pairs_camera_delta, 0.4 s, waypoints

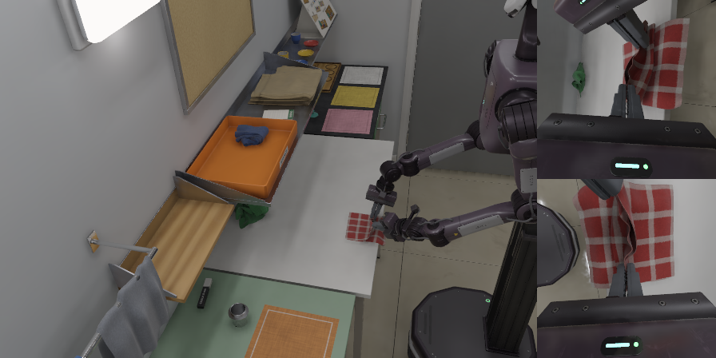R 423 146 1908, -19 84 51, -95 -29 12, 3. L 409 177 1806, -50 3 87, 61 72 33, 2. Base. Camera 1324, -8 -80 -59

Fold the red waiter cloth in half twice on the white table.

R: position x=-3 y=-6 z=-3 rotation rx=+1.3 ry=-0.6 rz=+0.5 grip=-3 | L: position x=-3 y=-3 z=-2 rotation rx=-0.3 ry=+1.3 rz=-0.8 grip=-2 | base forward=+1 left=+0 turn_left=+0.0
